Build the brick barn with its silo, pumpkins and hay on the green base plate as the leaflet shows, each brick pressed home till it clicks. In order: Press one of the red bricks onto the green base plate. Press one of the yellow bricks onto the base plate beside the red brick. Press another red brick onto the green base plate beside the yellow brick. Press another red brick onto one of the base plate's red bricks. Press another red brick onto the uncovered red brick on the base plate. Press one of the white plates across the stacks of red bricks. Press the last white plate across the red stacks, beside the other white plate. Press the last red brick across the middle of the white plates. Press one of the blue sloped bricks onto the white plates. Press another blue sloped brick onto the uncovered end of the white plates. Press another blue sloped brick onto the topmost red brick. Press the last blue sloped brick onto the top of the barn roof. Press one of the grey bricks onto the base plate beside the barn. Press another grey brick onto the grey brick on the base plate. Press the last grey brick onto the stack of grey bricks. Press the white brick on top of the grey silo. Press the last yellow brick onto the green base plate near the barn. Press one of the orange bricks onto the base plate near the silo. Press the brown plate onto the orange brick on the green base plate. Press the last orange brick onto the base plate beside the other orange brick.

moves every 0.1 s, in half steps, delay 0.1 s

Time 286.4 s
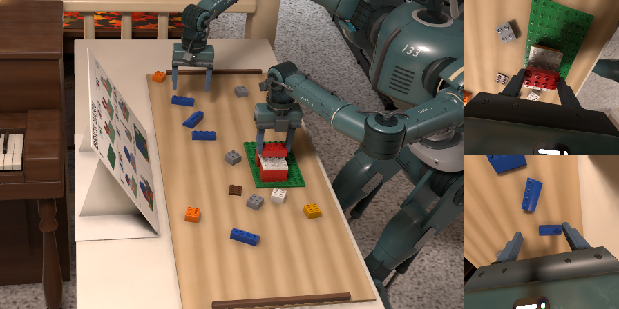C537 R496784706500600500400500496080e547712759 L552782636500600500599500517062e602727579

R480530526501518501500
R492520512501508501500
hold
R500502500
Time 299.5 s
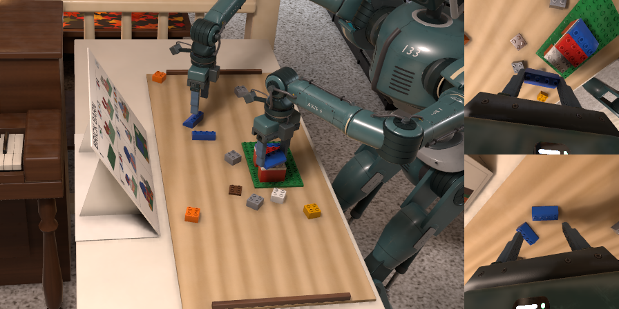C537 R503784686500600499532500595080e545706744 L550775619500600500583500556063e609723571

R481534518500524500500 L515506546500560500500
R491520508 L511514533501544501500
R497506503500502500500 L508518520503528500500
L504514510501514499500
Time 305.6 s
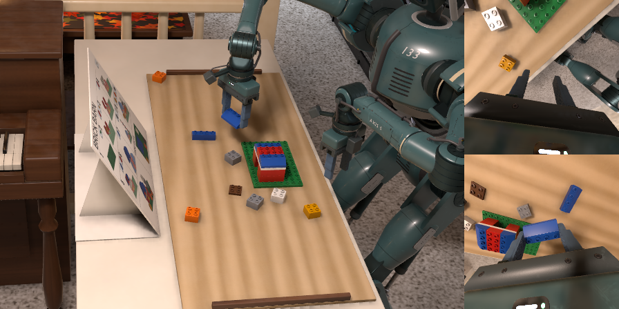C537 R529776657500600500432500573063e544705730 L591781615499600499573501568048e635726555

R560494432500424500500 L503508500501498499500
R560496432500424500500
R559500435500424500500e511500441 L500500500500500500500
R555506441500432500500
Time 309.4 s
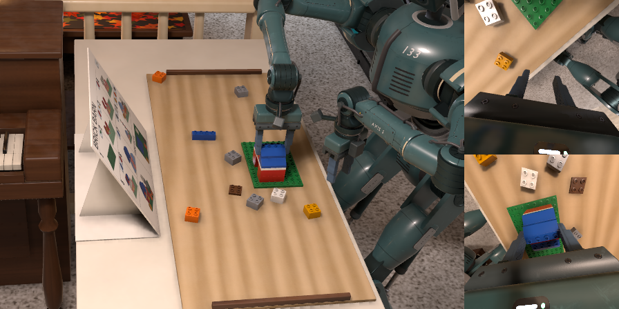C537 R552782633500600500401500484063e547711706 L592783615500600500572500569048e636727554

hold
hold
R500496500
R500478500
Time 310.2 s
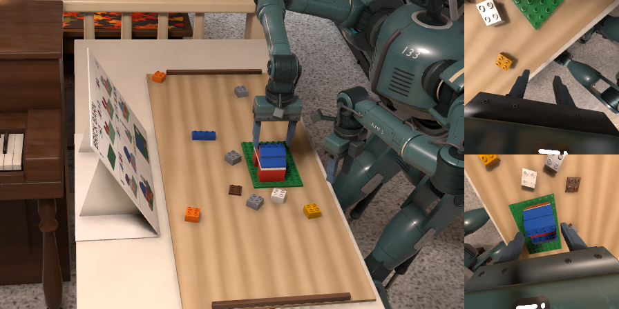C537 R550775635500600500401500485074e547707709 L592783615500600500572500569048e636727554

R412504578500504500506
R407522582501504501500
R409530581501504501500e490516563
R412538578500504500500e492520556
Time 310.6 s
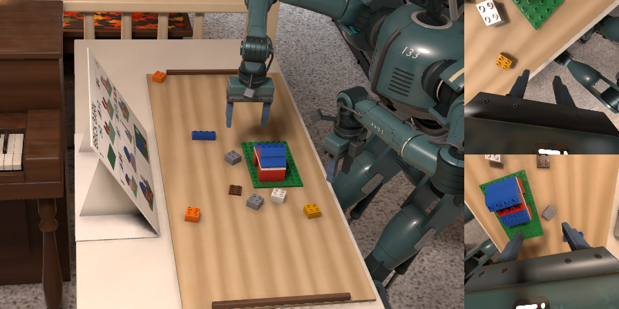C537 R532774650500600500401500488080e543709724 L592782615500600500572500569048e636727554

R415544576500504500500e492526545
R426548565500504500500
R443548550500504500500
R462542532
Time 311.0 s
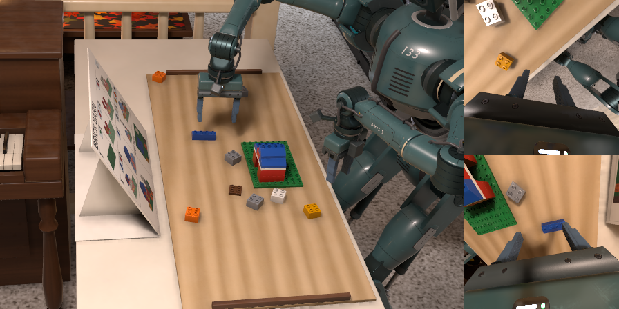C537 R515783666500600499400500490080e542714735 L592783615500600500572500569048e636727554

R479534519
R493518507
hold
R499500499
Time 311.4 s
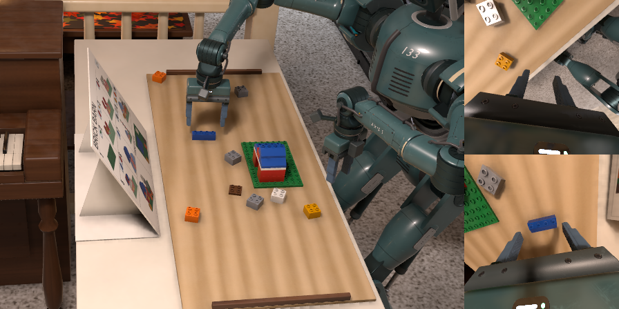C537 R509790671500600500400500491080e541718737 L592782615500600500572500569048e636727554

hold
R500502500
R500514500
R497528500
R497540500
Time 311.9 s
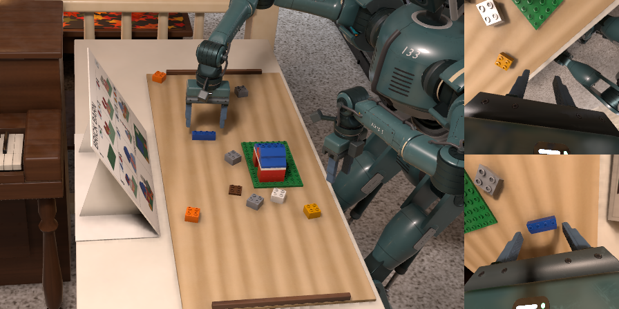C537 R509792671500600499400500491080e541718737 L592782615500600500572500569048e636727554

R500540500
R500530500
R500518500
hold
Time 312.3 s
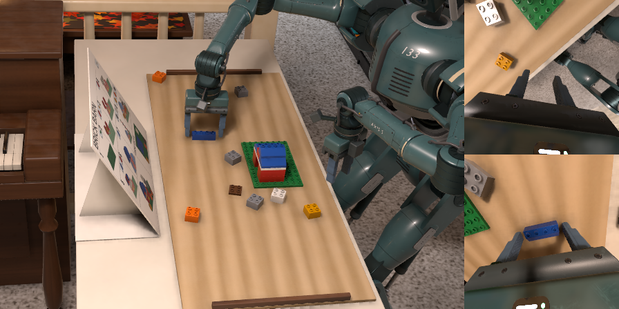C537 R509799671500600500400500491080e541722735 L592782615500600500572500569048e636727554

hold
R500500500501500501460
R500500500501500501460
R500500500500500500460
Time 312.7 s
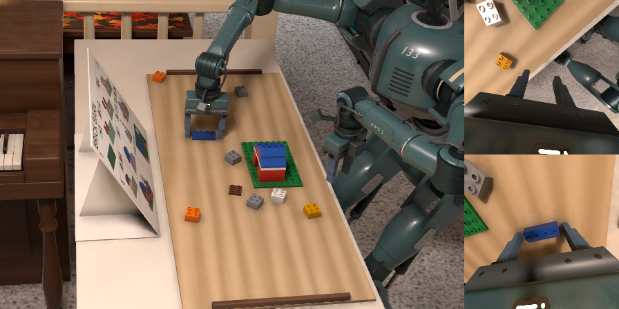C537 R509799671500600500400500491075e541722735 L592782615500600500572500569048e636727554

R499500501500500500460
R499500501500500500490
R500500500500500500490
R500500500500500500490
hold
R500500500
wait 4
R503476497
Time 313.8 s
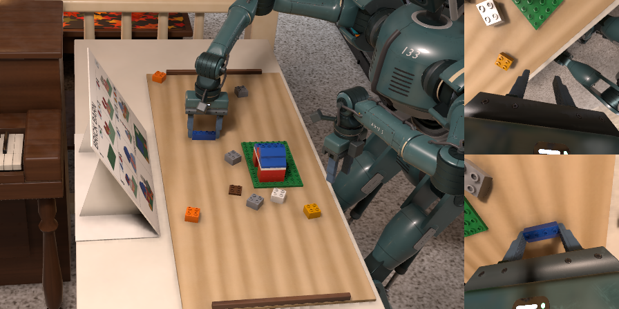C537 R509799671500600500400500491063e541722735 L592782615500600500572500569048e636727554

R510450493
R536430475500498500500
R566426453
R588428436501496499500e508450471
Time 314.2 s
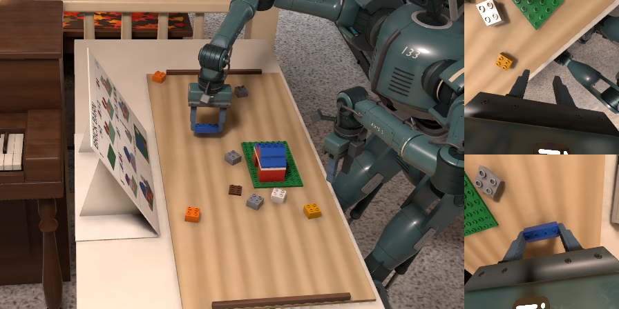C537 R512791668499600500400499491063e541718736 L592782615500600500572500569048e636727554

R596434431501494499500
R604444427500494500500
R604454427499494499500
R596468431
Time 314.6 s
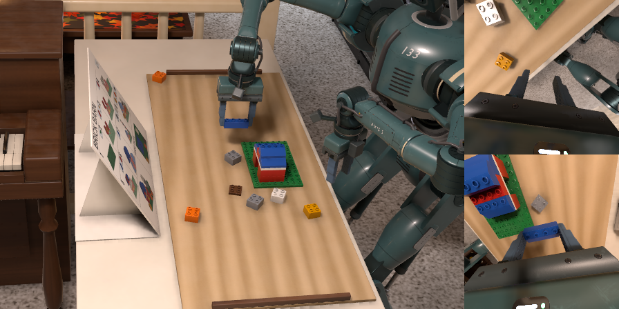C537 R531777654499600500401499488063e543709727 L592782615500600500572500569048e636727554

R583482440499496499500
R558500457
R535514476500498500500
R515514489
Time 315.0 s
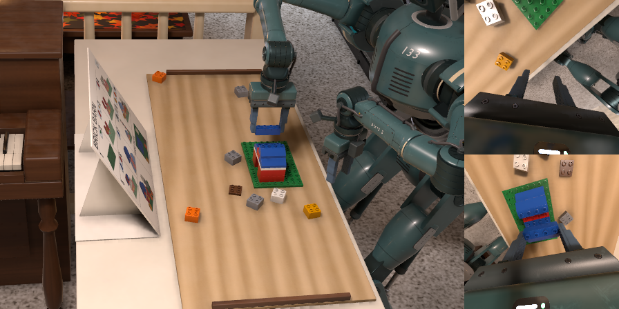C537 R549772642500600500401500485063e545706716 L592782615500600500572500569048e636727554

hold
hold
R500500500
R500502500
R500512500
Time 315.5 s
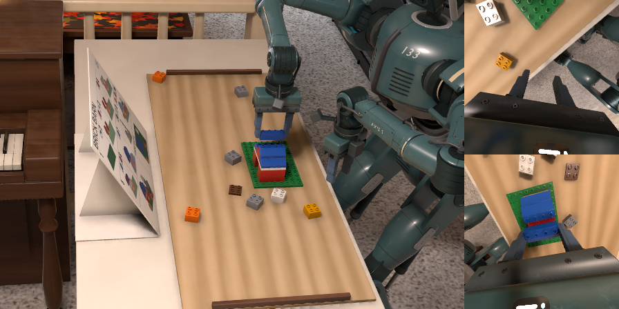C537 R551774641500600500401500484063e545706714 L592782615500600500572500569048e636727554

R500524500500502500500
R500532500
R500532497
R502524496
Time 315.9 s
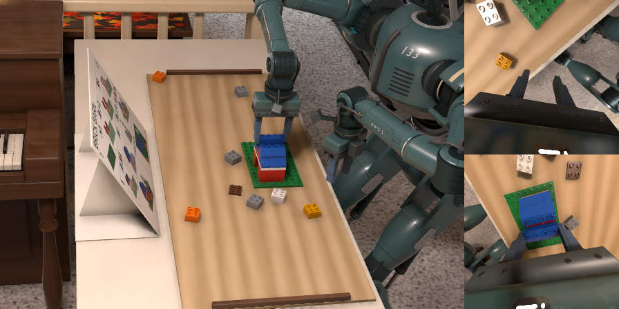C537 R551778640500600500401500485063e545708714 L592782615500600500572500569048e636727554

R500512497
R499510499
R497510497
R500510497
R501510499e502498496
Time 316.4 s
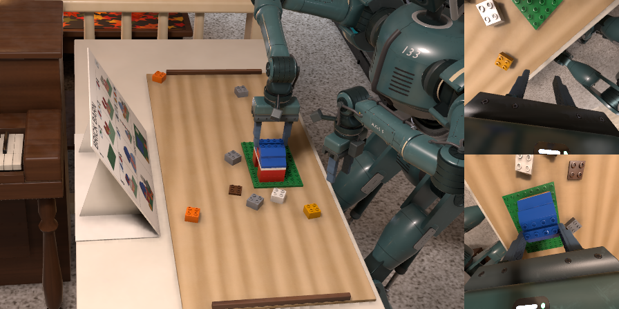C537 R551781640500600500401500485063e545710713 L592782615500600500572500569048e636727554

R503512500e502498496
R506514500
R503528500
R501542501
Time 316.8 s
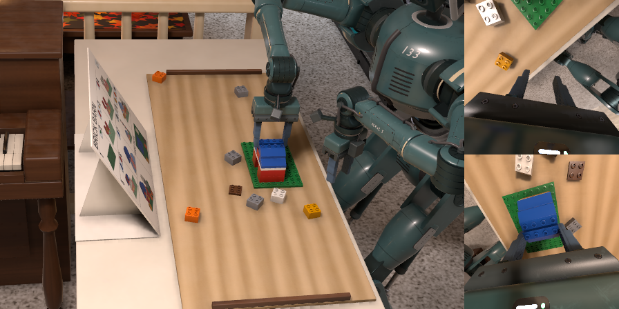C537 R551781640500600499401499485063e545709713 L592782615500600500572500569048e636727554

R501544501
hold
hold
hold
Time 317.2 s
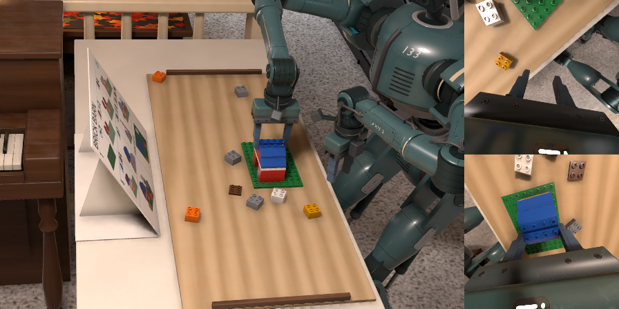C537 R551782640499600499401499485063e545710713 L592782615500600500572500569048e636727554

R501518501
R501502501
R501492501
R501482501
R500482500
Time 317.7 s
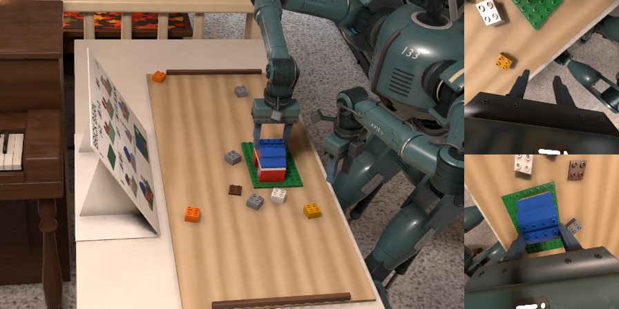C537 R551782640500600500401500485063e545710713 L592783615500600500572500569048e636727554

hold
hold
hold
R499508499
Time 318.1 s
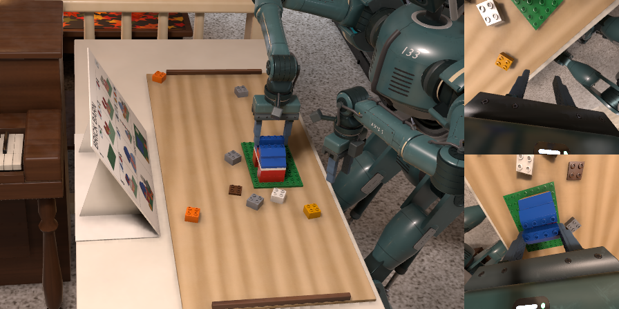C537 R551779640500600500401500485063e545709713 L592782615500600500572500569048e636727554

R500516497
R500516497
R500510497
R497506497
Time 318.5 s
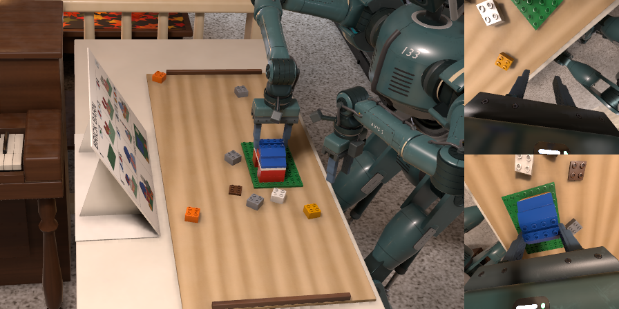C537 R551782639500600500401500485063e545710712 L592782615500600500572500569048e636727554

R497504497
R499504499
R503504500
R506504500
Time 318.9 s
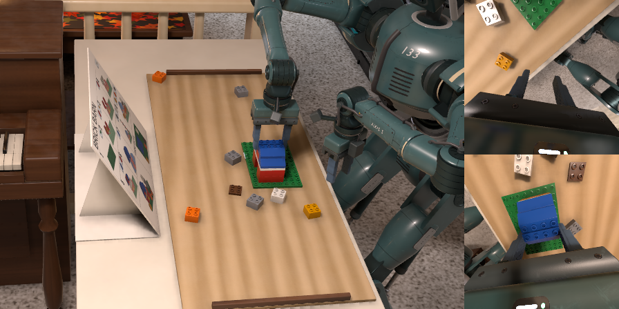C537 R551782639500600500401500485063e545710712 L592782615500600500572500569048e636727554

R506506500
R501520501
R500534503
R500536503
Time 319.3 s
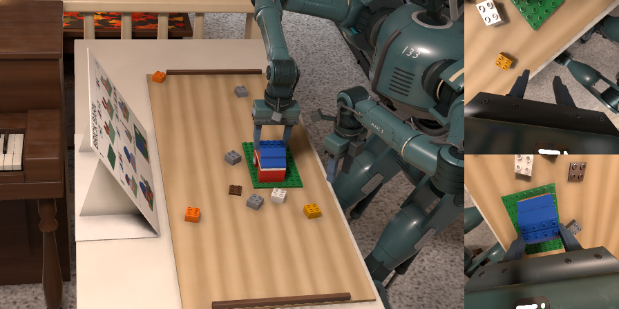C537 R551782639499600499401499485063e545710712 L592782615500600500572500569048e636727554

hold
hold
hold
R499518501
R500502500
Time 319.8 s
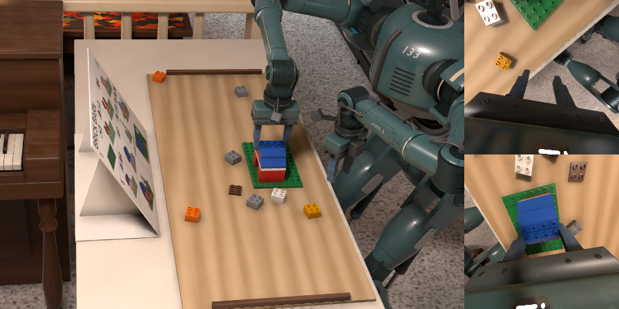C537 R551783639500600499401500485063e545711712 L592782615500600500572500569048e636727554

R500492500
R500482500
hold
R500492500
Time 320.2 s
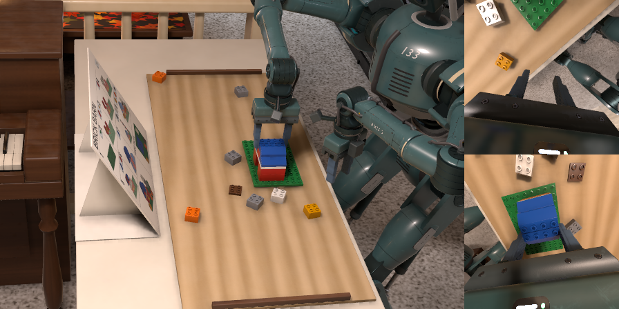C537 R551781639500600500401500485063e545710712 L592782615500600500572500569048e636727554

hold
R500498500
hold
R500504503
R500508506500502500500
R501510504
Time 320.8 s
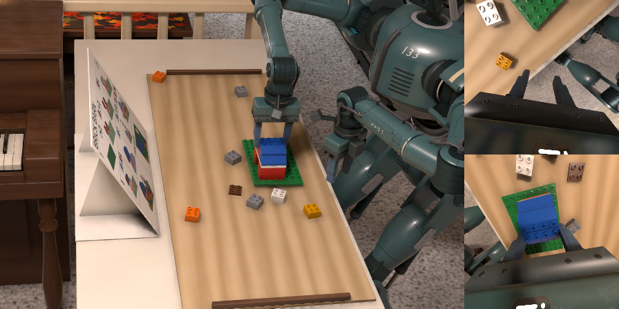C537 R551781639500600500401500485063e545709712 L592782615500600500572500569048e636727554

R500508500
hold
R497500497
R499500499
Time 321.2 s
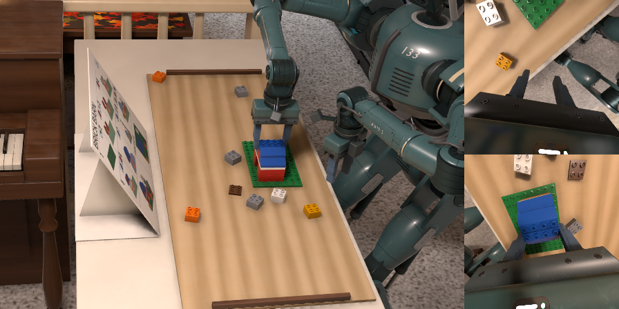C537 R551782640500600500401500486063e545710713 L592782615500600500572500569048e636727554

R503500500
R506500500
R504502502
R501516501
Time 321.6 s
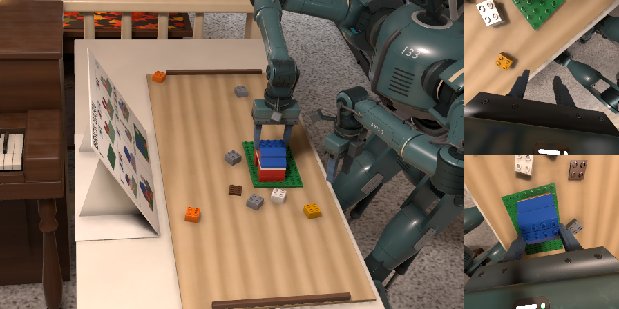C537 R551782639500600500401500486063e545710712 L592782615500600500572500569048e636727554

R497530503
R497532503
hold
hold
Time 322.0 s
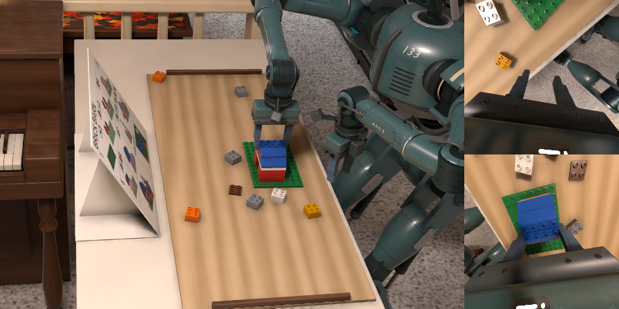C537 R551783639500600499401500486063e545711712 L592782615500600500572500569048e636727554

hold
R499516501
R500502500e503490497
R500490500
R501480501
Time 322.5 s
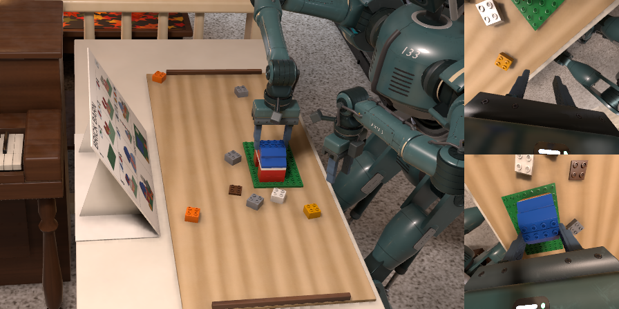C537 R551782639500600500401500486063e545710712 L592783615500600500572500569048e636727554

R501482501
R500490500
hold
hold
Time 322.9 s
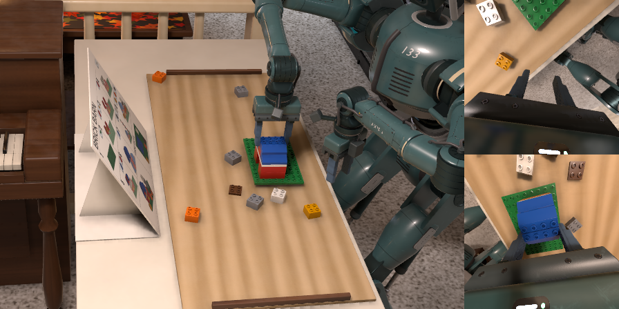C537 R551780640500600500401500486063e545708713 L592782615500600500572500569048e636727554

R500500500
hold
R500504503
R501506507500502500500
R500508506
R500506500
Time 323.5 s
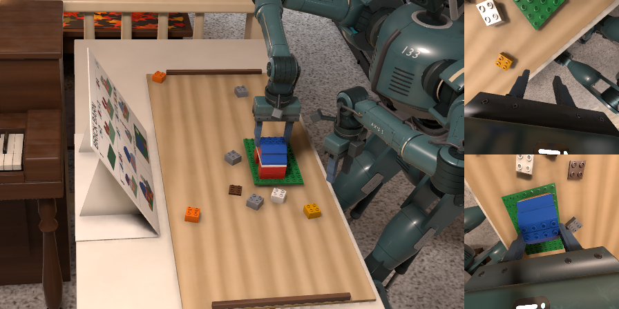C537 R551781640500600500401500487063e545709713 L592782615500600500572500569048e636727554

R499504496
hold
R500500500
R504500502
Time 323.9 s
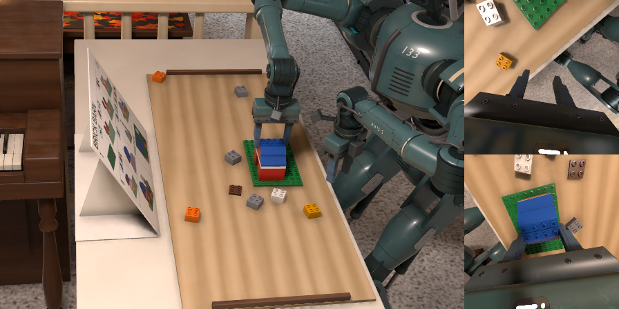C537 R551782640500600500401500487063e545709713 L592782615500600500572500569048e636727554

hold
R503502500
R500516500
R499528501
